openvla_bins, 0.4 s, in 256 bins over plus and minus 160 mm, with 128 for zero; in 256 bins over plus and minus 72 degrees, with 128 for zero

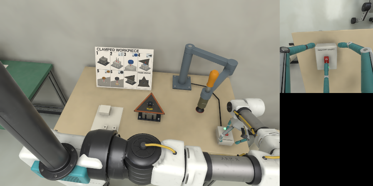R 500 252 1021, 1 65 76, -77 -48 43, 80, tips 0 -46 199, 40 23 200, -40 23 199. Base. Camera 1016, -1 -66 -75

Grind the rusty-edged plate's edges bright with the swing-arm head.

128 118 117 128 128 128 116 128 128 128 128 128 128 129 128 128 128 128 128
